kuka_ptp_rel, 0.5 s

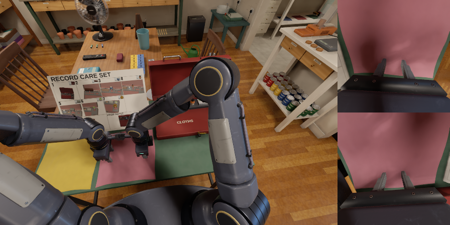R joints -29 52 15 107 -41 44 -14, 351 57 13, 0 0 -100, 100 -3 0, 42. L joints 12 28 12 126 -48 36 -52, 356 217 13, 0 0 -100, -100 4 0, 42. Torso joints 468. Base. Head -9 52. Camera 46 -11 675, 61 -9 -78, -15 -99 0

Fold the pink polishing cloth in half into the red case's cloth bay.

R: PTP_REL {A1 0.13, A2 0.00, A3 0.02, A4 -0.07, A5 0.02, A6 -0.05, A7 -0.10}
R: GRIP(24.1)
L: PTP_REL {A1 0.07, A2 0.02, A3 0.09, A4 -0.27, A5 0.41, A6 0.23, A7 -0.01}
L: GRIP(23.0)
